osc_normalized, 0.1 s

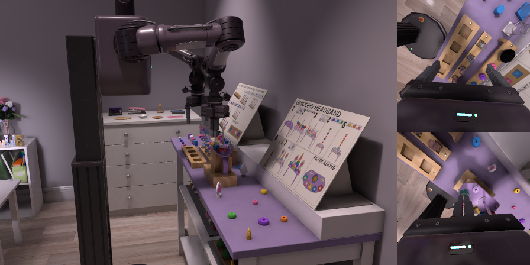R 395 4 183, 0 0 -100, 71 -71 0, 3. L 384 306 183, 0 -1 -100, 87 50 -1, 110. Base. Camera 57 -1337 514, 19 95 -23, 98 -20 -1

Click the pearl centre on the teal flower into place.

[0.000, 0.000, 0.000, 0.000, 0.000, 0.000, 1.00, 0.000, 0.000, 0.000, 0.000, 0.000, 0.000, -1.00, 0.000, 0.000, 0.000]
